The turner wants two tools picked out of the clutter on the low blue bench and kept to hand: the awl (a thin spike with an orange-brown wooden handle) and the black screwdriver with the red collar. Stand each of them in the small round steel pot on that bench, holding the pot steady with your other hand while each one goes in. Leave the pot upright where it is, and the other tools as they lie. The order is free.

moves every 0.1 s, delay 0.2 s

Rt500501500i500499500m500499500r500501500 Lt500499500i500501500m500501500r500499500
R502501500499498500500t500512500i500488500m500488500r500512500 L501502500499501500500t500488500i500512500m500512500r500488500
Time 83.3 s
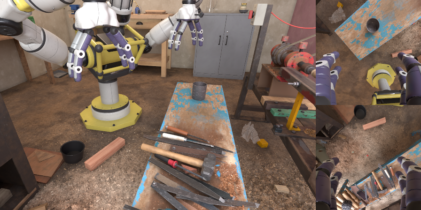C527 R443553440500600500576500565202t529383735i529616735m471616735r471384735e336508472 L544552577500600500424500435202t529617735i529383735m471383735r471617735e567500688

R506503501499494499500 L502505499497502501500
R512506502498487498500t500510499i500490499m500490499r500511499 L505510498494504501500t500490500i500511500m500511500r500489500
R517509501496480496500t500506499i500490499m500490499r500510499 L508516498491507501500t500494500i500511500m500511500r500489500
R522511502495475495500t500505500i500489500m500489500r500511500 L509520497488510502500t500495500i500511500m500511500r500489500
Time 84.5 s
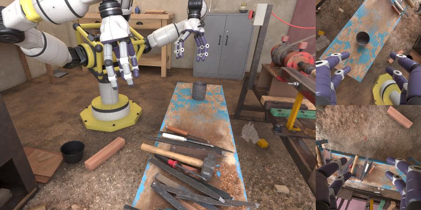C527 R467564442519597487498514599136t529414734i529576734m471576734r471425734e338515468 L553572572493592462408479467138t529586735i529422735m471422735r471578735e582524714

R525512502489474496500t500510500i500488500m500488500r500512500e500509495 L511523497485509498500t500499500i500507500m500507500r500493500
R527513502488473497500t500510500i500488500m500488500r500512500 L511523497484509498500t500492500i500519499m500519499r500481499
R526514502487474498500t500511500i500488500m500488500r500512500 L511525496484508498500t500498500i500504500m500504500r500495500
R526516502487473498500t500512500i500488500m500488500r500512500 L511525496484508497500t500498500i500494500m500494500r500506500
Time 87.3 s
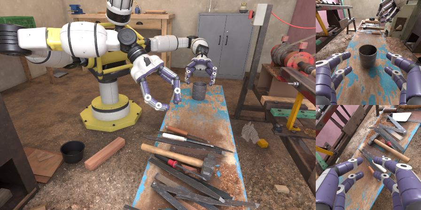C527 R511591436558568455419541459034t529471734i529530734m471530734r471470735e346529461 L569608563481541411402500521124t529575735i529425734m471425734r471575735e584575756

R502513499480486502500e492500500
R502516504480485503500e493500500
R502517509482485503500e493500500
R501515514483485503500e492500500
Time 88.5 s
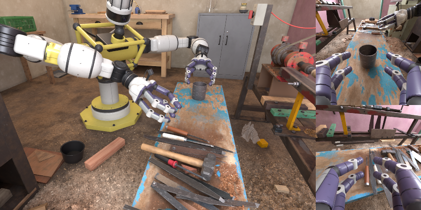C527 R514606445578543455454489412034t529471734i529530734m471530734r471470735e339529461 L569607563481540411402500521124t529575735i529425734m471425734r471575735e584575756

hold
hold
Re501494502
Re504487505
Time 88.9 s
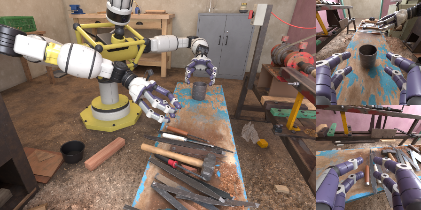C527 R514606445578543455455489411034t529471734i529530734m471530734r471470735e339529461 L569608562481540411402500521124t529575735i529425734m471425734r471575735e584575756

Re505482507
Re508479509
hold
hold
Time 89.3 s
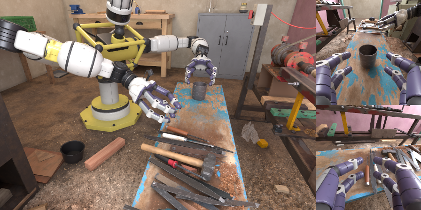C527 R514606445578543455455490411034t529471734i529530734m471530734r471470735e340525463 L569608562481540411402500521124t529575735i529425734m471425734r471575735e584575756

hold
hold
hold
hold
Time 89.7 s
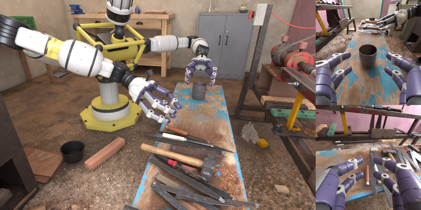C527 R514606445578543455455489411034t529471734i529530734m471530734r471470735e342522464 L569608562481540411402500521124t529575735i529425734m471425734r471575735e584575756

R501504500 L500501498t500495499i500504500m500504500r500495500
R502507500e501511495 L499503496
R503513499e500523490 L498506493t500499500i500502500m500502500r500499500
R504518498e500529488 L498507490t500496500i500508500m500508500r500493500
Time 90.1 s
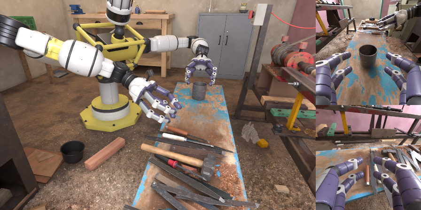C527 R514607445578544455455489411034t529471734i529530734m471530734r471470735e342522464 L569608562481540411402500521120t529572734i529427734m471427734r471573735e584575755

R504521498e500534487 L497509486t500499500i500501500m500501500r500499500
R504521498e499537487 L497511483t500495500i500506500m500506500r500494500
R503517499500500499500e498534489 L497510482t500501500i500498500m500498500r500502500
R502516501501500499500e498531492 L498513483
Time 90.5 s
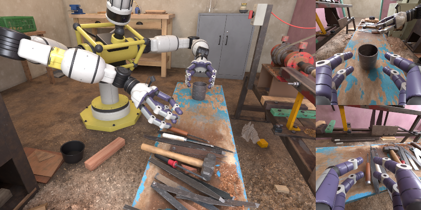C527 R516616444577544455454489412034t529471734i529530734m471530734r471470735e343536458 L568612556481540411402500521111t529569734i529432734m471432734r471568735e587576749

R502512504502503499500e503527493 L497512484i500497500m500497500
R503506506502505498500e508520495 L496508485t500499500i500501500m500501500r500499500
R505503509502507497500e517511498 L497507487t500495500i500507500m500507500r500493500
R505504508503508498500 L498508488i500504500m500504500r500496500
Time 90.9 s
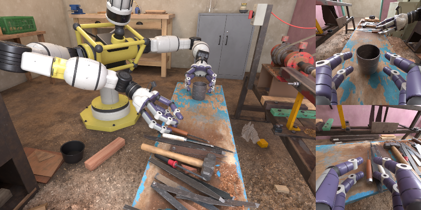C527 R517621445576544453452491413034t529471734i529530734m471530734r471470735e344545456 L567616549481540411402500521114t529570734i529431734m471431734r471570735e589577743

R504501507502507498500 L499503490t500494500i500507500m500507500r500493500
R503504504502505499500 L498504492t500499500i500499500m500499500r500501500
R501505500 L499503494i500499500m500499500r500501500
R499502498500501500500 L500500497
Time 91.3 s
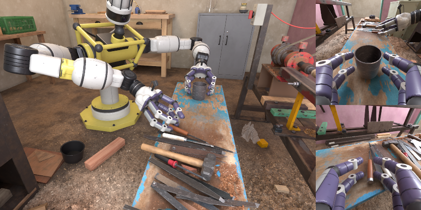C527 R518622448573544447443496418034t529471734i529530734m471530734r471471735e351548456 L566619544481541411402500521101t529564734i529437734m471437734r471563735e590577737

Lt500501500
L500501500
Rt500505500i500496500m500496500r500505500 Lt500494500i500506500m500506500r500494500
Lt500499500i500502500m500502500r500498500
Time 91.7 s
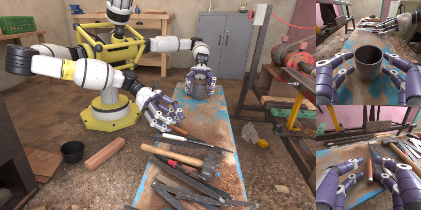C527 R518622448572544446441497419034t529471734i529530734m471530734r471470735e352549455 L566619543481540411402500521104t529565734i529435734m471435734r471565735e590577736

Rt500505500m500496500r500505500 Lt500494499i500509499m500509499r500491499
Rt500505500i500496500m500496500r500506499 Lt500495500i500505500m500505500r500495500
Rt500505500i500496500m500496500 Li500505500m500505500r500495500
Rt500505500i500496500m500496500r500506499 Lt500496501i500504501m500504501r500496501
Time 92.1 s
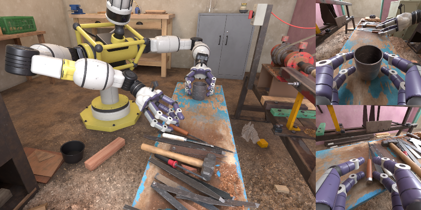C527 R518622448572544446441497419024t529476734i529526734m471526734r471473735e352549455 L566619543481540411402500521093t529560734i529441734m471441734r471559734e590577736

Rt500505500i500496500m500496500r500505500 Lt500498500i500503500m500503500r500497500
Rt500505500i500496500m500496500r500505500 Lt500493499i500511498m500511498r500489498
Rt500505500i500496500m500501500r500499500 Lt500488498i500518497m500518497r500482497
Rt500505500i500496501m500501500r500499500 Li500516497
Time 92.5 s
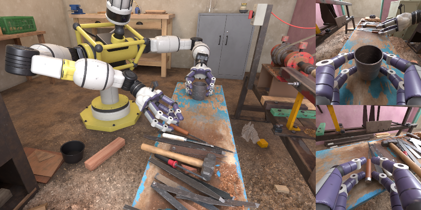C527 R518622448572544446441497419011t529484734i529520734m471522735r471478735e352549455 L566619543481540411402500521082t529554734i529447734m471446734r471554734e590577736

Rt500505500i500496501 Lt500492499i500513498m500513498r500486498
R500502500t500504500i500495500 Lt500494499i500509499m500510499r500489499
Ri500494500 Lt500496499i500507499m500507499r500492499
Ri500494500 Lt500497499i500505499m500506499r500494499
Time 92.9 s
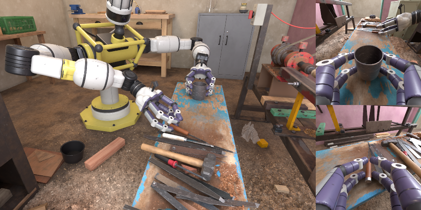C527 R518622447572544446441497419000t529490734i529515735m471523735r471477735e352549455 L566619543481540411402500521080t529553734i529448734m471447734r471553734e590577736

Ri500498499m500498499r500502499 Lt500498499i500504499m500505499r500495499
Rt500503498i500496497m500496498r500505498 Lt500497500
Rm500496499 Lt500496500i500506499m500507499r500492499
Rt500503499i500496498m500496499r500505499 Lt500494500i500509499m500509499r500490499
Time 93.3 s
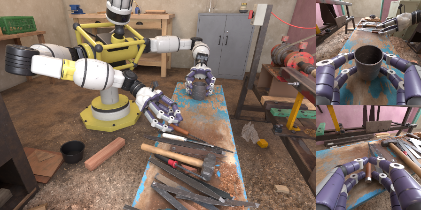C527 R518622447572544446441497419000t529490735i529513735m471522734r471477734e352549455 L566619543481540411402500521081t529554734i529447734m471447734r471554734e590577736

Lt500494499
Lt500496499i500508499m500508499r500492499
R500502500t500503499e502489502 Lt500497499i500506499m500507499r500493499
Re506479505 Li500505499m500505499r500495499
Rt500502499e509475507 Lt500498500i500505500
